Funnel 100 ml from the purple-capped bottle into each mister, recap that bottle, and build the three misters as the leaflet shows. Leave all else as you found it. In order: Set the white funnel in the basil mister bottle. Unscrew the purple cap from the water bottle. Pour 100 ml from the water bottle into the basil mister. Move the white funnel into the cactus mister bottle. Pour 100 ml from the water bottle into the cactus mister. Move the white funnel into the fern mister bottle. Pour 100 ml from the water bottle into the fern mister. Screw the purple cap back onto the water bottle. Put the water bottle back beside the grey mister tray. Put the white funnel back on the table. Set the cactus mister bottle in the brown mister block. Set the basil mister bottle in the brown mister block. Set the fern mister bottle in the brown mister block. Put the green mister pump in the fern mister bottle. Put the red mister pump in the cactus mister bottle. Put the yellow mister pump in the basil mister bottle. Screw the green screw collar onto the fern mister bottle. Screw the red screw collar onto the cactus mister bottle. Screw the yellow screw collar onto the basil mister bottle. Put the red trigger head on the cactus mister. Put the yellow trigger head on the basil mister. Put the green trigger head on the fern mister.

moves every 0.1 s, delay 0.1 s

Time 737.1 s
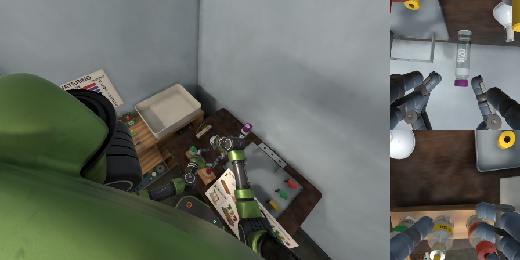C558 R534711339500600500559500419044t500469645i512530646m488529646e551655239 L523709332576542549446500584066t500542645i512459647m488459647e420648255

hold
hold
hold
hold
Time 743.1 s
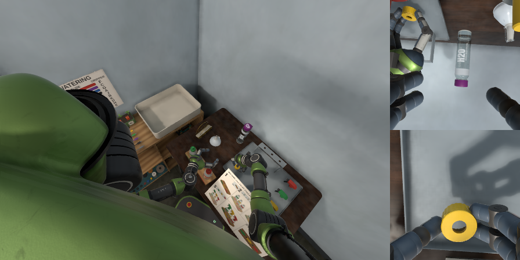C558 R571749328500600500575500434026t500481644i512523646m488524646e561654244 L523709332576542549446500584066t500542645i512459647m488459647e420648255

hold
R501491501501494497500 L497502501499498500500
R503482504503488493500t500523490 L493504506498494500500
R504472511505476488500 L486504521494484501500
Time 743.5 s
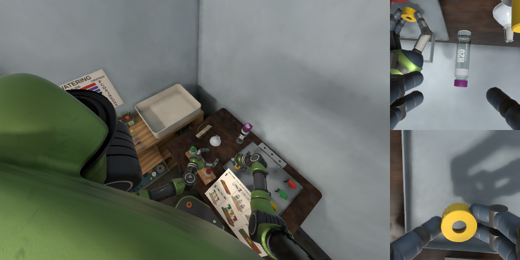C558 R571747329502600501578499437026t500481644i512523646m488524646e560654243 L522709332575543550444500583066t500542645i512459647m488459647e420649255

R503467516507466483500 L480503535489473502500
R499465522508457479500 L473501544484464503500
R495466526509453478500 L468501545479458503500
R489468528509451478500 L464502538475456503500
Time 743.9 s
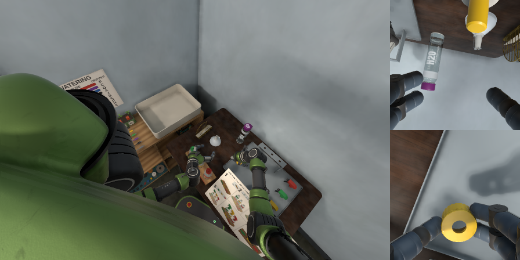C558 R572737335520597514595485473026t500481644i512523646m488523646e559654243 L514710345555552566420509560066t500542645i512459647m488459647e428652256

R484470530509450479500 L461503528471457501500
R479472529508450479500 L461506515468459498500
R474473528507449480500 L461507505465461494500
R469474527506449481500 L465509494464463490500
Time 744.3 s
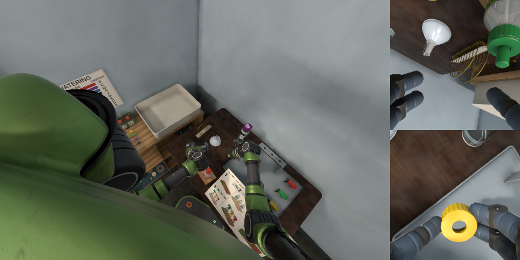C558 R567728345528589536590463522026t500481644i512523646m488523646e556654245 L501712352526573563403522513066t500542645i512459647m488459647e440655258

R464475525505448482500 L469509487463465485500
R460476523504448483500 L475509480463468480500
R457477521503448483500 L480508477464471476500
R454479516502448484500 L485506474466473471500
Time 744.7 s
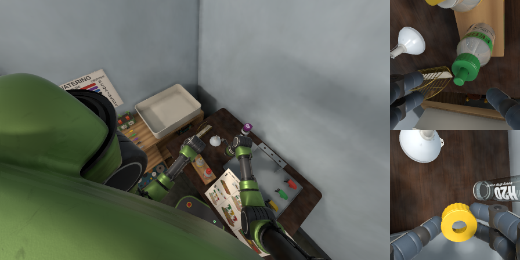C558 R556721352520583553562448559026t500481644i512523646m488523646e554653247 L493716348521588543410535473066t500542645i512459647m488459647e446656259

R452480513500448484500 L489505474468475468500
R450481508499447484500 L491503475471476464500
R450483504498447484500 L492502477474476461500
R450485499496447484500 L492503479477476459500
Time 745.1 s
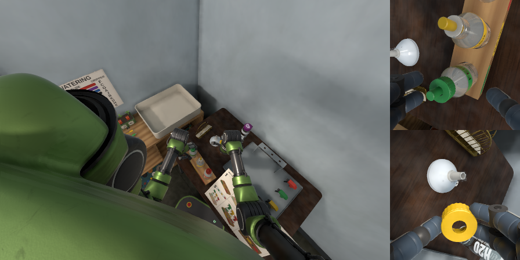C558 R539714357499580559503441580026t500481644i512523646m488523646e549651252 L490718339548586519443547433066t500542645i512459647m488459647e453656256

R451486495494448484500 L492505481480475459500
R452487490493448484500 L491509482482474459500
R454488486491448484500 L491515483483472460500
R458490481489448483500t500522491i500477491m500477491 L493524481483470461500
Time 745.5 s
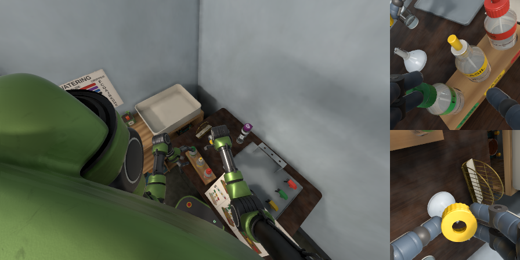C558 R525711355484585550455448573026t500481644i512523646m488523646e545649255 L488720334574565519480548414066t500542645i512459647m488459647e458656254

R461491479488449482500 L497533478481468464500
R466493475486450482500 L505543475479467468500
R470495472484451481500 L513548474477468472500
R477501470482453480500 L521544479479472477500
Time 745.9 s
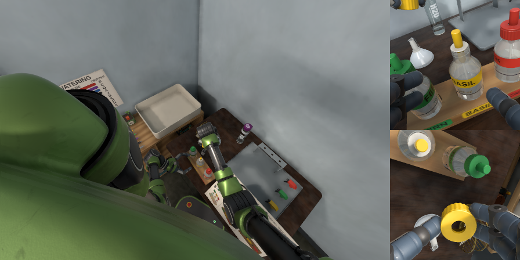C558 R512709347480595524411472536026t500480644i512523646m488523646e537647259 L488732327584537539532523408066t500542645i512459647m488459647e464656257

R483508470482456481500 L524535485482477482500
R490514475485466484500 L521521494488484488500
R496517481489476489500 L516510500493490493500
R499513489494487493500 L510503502
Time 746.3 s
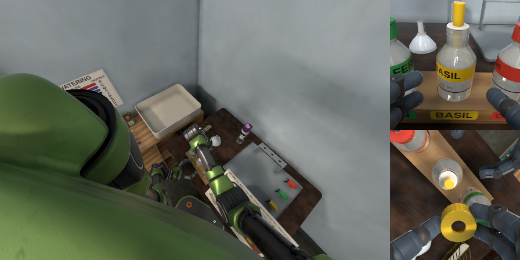C558 R508712340492600503400491502026t500480644i512523646m488523646e533645261 L495740324581530550552503415066t500542645i512459647m488459647e462657260

L505501502498498498500
L502500500499499499500
R501501498500499500500
hold
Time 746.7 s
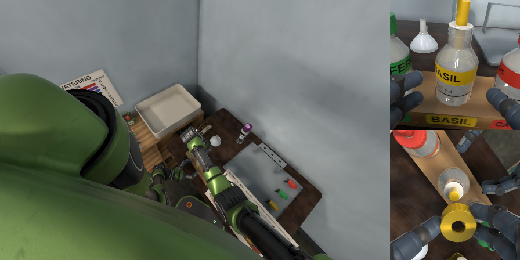C558 R508714338496600499400496494026t500480644i512523646m488523646e531644261 L496741325580529552555499416066t500542645i512459647m488459647e461657261

L500499499
hold
hold
hold
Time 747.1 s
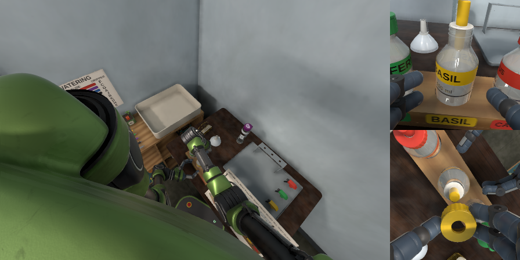C558 R508714338496600499400495494026t500480644i512523646m488523646e531644261 L496741325580529552555499416066t500542645i512459647m488459647e462657261

hold
hold
hold
hold
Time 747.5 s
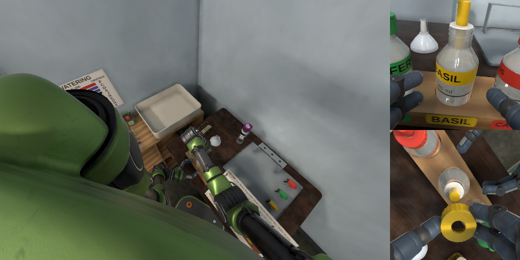C558 R508714338496600499400495494026t500480644i512523646m488523646e531644261 L496741325580529552555499416066t500542645i512459647m488459647e462657261

hold
hold
R500500495 L503500501
R501502491 L507502503
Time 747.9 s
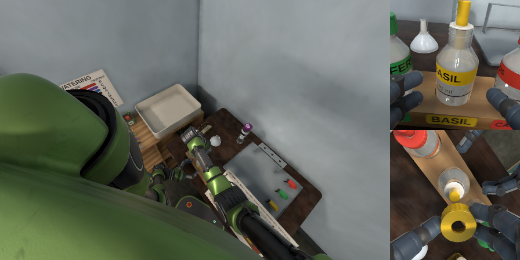C558 R508714338496600499400495494026t500480644i512523646m488523646e531644261 L496741325580529552555499416066t500542645i512459647m488459647e462657261

R501504485 L512504507
R502507483 L517505509
R501512486 L520506511
R501517491 L521506511
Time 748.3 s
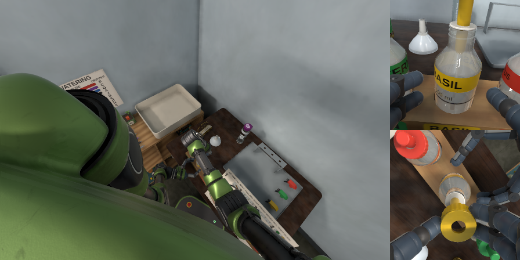C558 R508717333496600499400496494026t500480644i512523646m488523646e532647257 L501742328580529552555499416066t500542645i512459647m488459647e459657264

R500517496 L518506510
R500514498 L514505508
R500510498
R499506497
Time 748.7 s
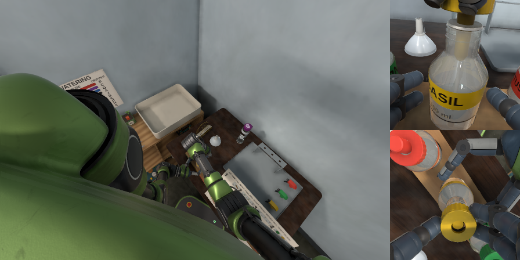C558 R508721333496600499400496494026t500480644i512523646m488523646e532646257 L505744331580529552555499416066t500542645i512459647m488459647e458657267

L502499499
hold
hold
hold
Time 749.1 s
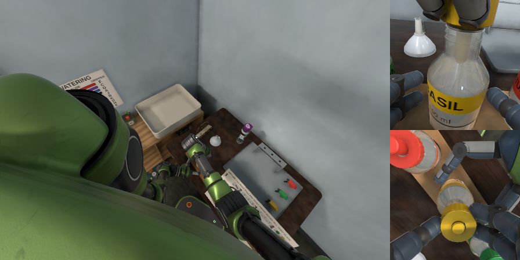C558 R508723332496600499400495494026t500480644i512523646m488523646e532646257 L506744332580529552555499416066t500542645i512459647m488459647e457657268

hold
hold
hold
hold
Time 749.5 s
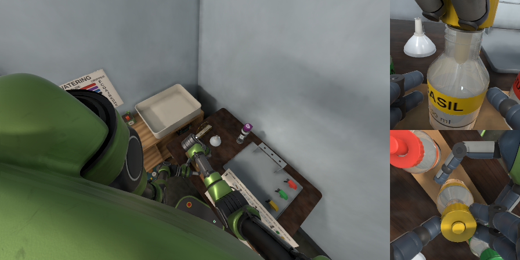C558 R508723332496600499400495494026t500480644i512523646m488523646e532646257 L506744331580529552555499416066t500542645i512459647m488459647e457657267

hold
R501502499
R501504499
R500506499
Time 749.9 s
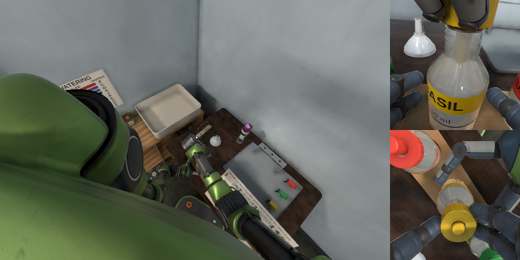C558 R508723332496600499400495494026t500480644i512523646m488523646e532646257 L506744332580529552555499416066t500542645i512459647m488459647e457657267

R500506499
hold
hold
hold
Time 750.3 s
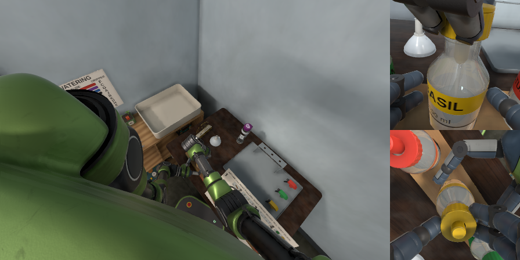C558 R508725332496600499400495494026t500480644i512523646m488523646e532646258 L506744331580529552555499416066t500542645i512459647m488459647e457657267

hold
hold
hold
R501500498
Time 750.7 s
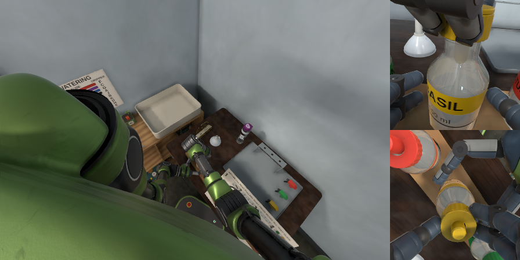C558 R508725332496600499400495494026t500480644i512523646m488523646e532646258 L506744331580529552555499416066t500542645i512459647m488459647e457657267

hold
hold
hold
hold
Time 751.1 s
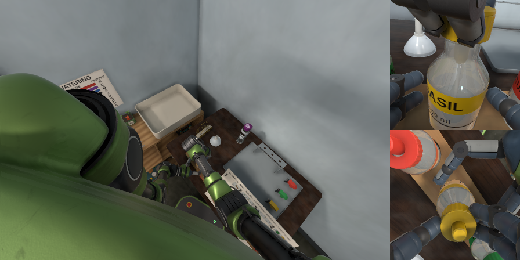C558 R508725332496600499400495494026t500480644i512523646m488523646e532646258 L506744331580529552555499416066t500542645i512459647m488459647e457657267

hold
Rt500522492m500477491
Lt500495500i500505500m500505500
R500501498
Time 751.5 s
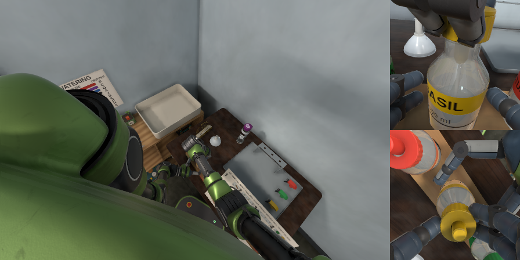C558 R508725332496600499400495494026t500479645i512522646m488522646e532646258 L506744331580529552555499416066t500542645i512459647m488459647e457657267

R500503498500505500500 Lt500495500i500505500m500505500
R500505498500519500500t500524490i500480492m500479491 Lt500495500i500505500m500505500
R500504498500536500500 Lt500495500i500505500m500505500
R500503497500553501500 Lt500495500i500505500m500505500
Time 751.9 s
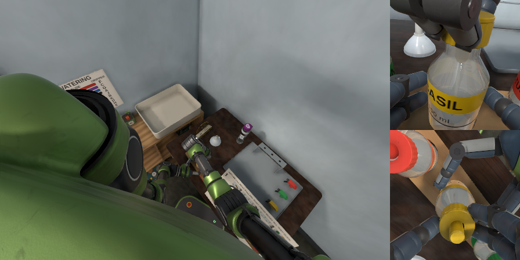C558 R508726332495600499400495504026t500479645i512521646m488522645e531646259 L506744332580529552555499416054t500536645i512465647m488465647e457658268

R500502496500565501500 Lt500501500i500501500m500500499
R500502496500572500500 Lt500492499i500506499m500507499
R500502496499575500500 Lt500481496i500515497m500515497
R500502496499575500500 Lt500471491i500522494m500523494
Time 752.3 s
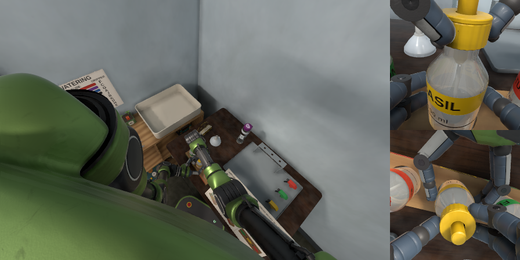C558 R508726332496600504425494566026t500479645i512522646m488522645e530641266 L506744332580529552555499416051t500534645i512466647m488466647e458658268

R499502497499576501500 Li500522494m500523494
R499502497499576501500 Lt500472490i500524493m500524493
R499502498499576501500
R499502498499575501500
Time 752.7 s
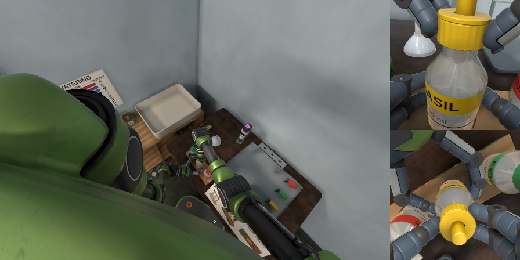C558 R507726332500600506496494600026t500479645i512522646m488522645e533639270 L506744332580529552555499416049t500532645i512467647m488466647e457658268

R499502499499571501500
R499502498500559501500
R500501498500544501500t500516495i500486496m500486495
R500501498501527501500t500504499i500497499m500496499
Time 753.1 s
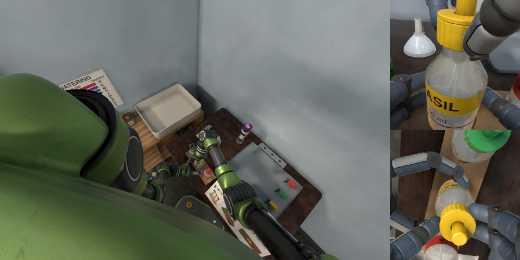C558 R506726332503600504563495578026t500479645i512522646m488522645e539644265 L506744332580529552555499416049t500532645i512467647m488466646e457658268

Rt500499500i500501500m500501500
Rt500498500i500502500m500502500
R501501498500499500500t500497500i500503500m500503500
R501501498500489500500t500497500i500503500
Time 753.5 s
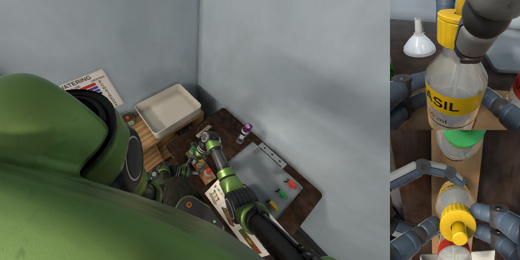C558 R506727332503600504575495566031t500477645i512525646m488525646e540646261 L506744331580529552555500416049t500532645i512467647m488467646e457657267

R501500498500475500500t500497500m500502500
R502499498501457500500m500499500
R502499498500442500500t500497500m500500501
R502499498500431500500m500501500
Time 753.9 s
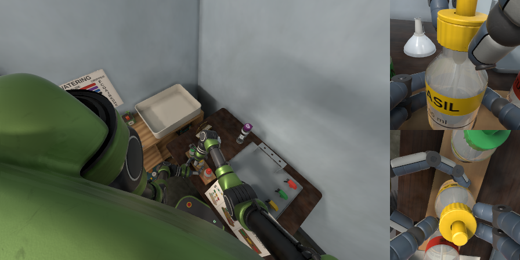C558 R507727332502600505545494589036t500473645i512527646m488526646e538643266 L506744331580529552555499416049t500532645i512467647m488467646e457657267

R502499498499426500500t500498500i500501500m500502500
R502498498499424500500m500501500
R502498497499423499500
R502498498499423499500
